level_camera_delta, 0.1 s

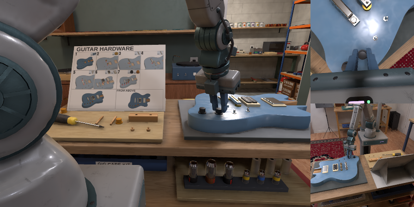R 196 192 540, 25 92 28, 74 0 -67, 18. Camera 1134, -1 31 95, 100 2 0

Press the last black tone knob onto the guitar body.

R500500500500500500514
